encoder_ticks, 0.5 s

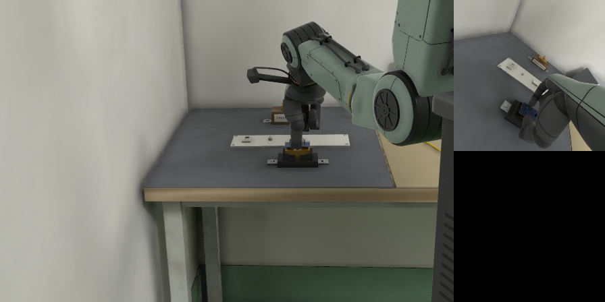R joints -2 3 99 -16 -70 29, 596 -20 859, -2 2 -100, 90 -43 -2, 13, tips 22 33 129, 24 77 131, 8 54 78, -13 50 69. Torso joints 748. Camera -588 501 1300, 90 -28 -33, -31 -95 -5
2028,2083,3170,1862,1254,2376,13,22,33,129,24,77,131,8,54,78,-13,50,69,748

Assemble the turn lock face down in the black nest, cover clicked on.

2029,2085,3159,1863,1259,2379,0,22,37,127,24,73,129,8,54,78,-13,50,69,748
